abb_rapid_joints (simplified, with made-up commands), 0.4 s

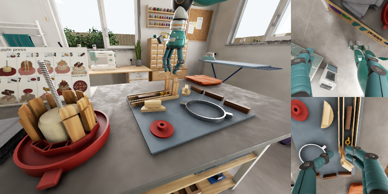R joints 77 94 -71 98 99 -80 41, 434 -458 991, 6 -1 -100, 94 -32 6, 29, tips 0 -24 145, 12 23 147, -12 23 147. L joints 98 112 -58 120 -58 108 -52, 275 392 1181, 0 0 -100, 0 -100 0, 126, tips 0 75 145, 12 -74 147, -12 -74 147. Torso joints 484. Base. Head -42 26. Camera 176 -62 1072, 67 -61 -44, -67 -74 0
T_ROB_R: MoveAbsJ [76.5,94.2,-70.8,97.9,99.3,-80.2,40.6], v10, fine, tool0;
T_ROB_R: g_MoveTo 29.4;
T_ROB_R: Set_thumb [0.0,-23.6,145.3];
T_ROB_R: Set_index [11.5,22.9,146.8];
T_ROB_R: Set_middle [-11.5,22.9,146.8];
T_ROB_L: MoveAbsJ [97.8,111.8,-58.2,119.6,-57.7,108.1,-52.5], v10, fine, tool0;
T_ROB_L: g_MoveTo 126.1;
T_ROB_L: Set_thumb [0.0,75.1,145.4];
T_ROB_L: Set_index [11.5,-74.0,146.6];
T_ROB_L: Set_middle [-11.5,-74.0,146.6];
Set_torso [484.0];
Set_base [0.0,0.0,0.0];
Set_head [-42.3,25.9];

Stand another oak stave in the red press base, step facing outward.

T_ROB_R: MoveAbsJ [72.8,95.0,-71.4,90.7,99.9,-78.0,33.6], v150, fine, tool0;
T_ROB_R: g_MoveTo 30.0;
T_ROB_R: Set_thumb [0.0,-23.7,145.2];
T_ROB_R: Set_index [11.5,23.1,146.7];
T_ROB_R: Set_middle [-11.5,23.5,146.7];
Set_base [0.0,0.1,0.0];
Set_head [-42.2,25.9];
